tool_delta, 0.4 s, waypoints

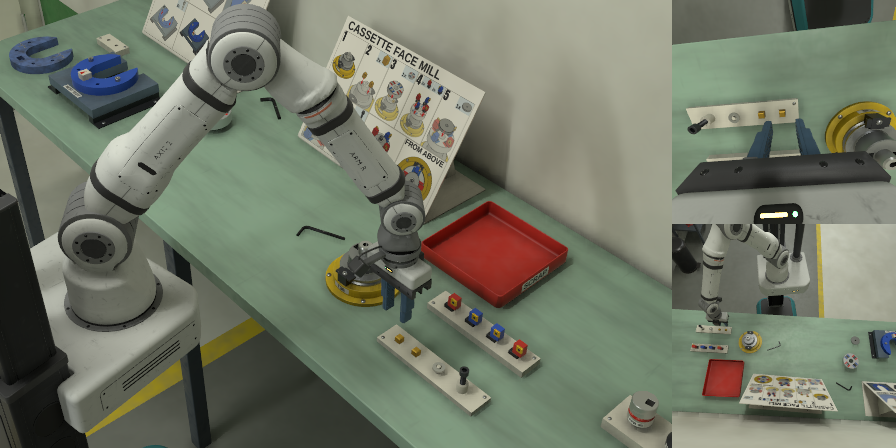R 115 1163 1184, 2 100 -1, -66 1 75, 32. Camera 1255, 0 64 77, 100 -1 0

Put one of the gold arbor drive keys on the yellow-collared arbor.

R491497566500500500500
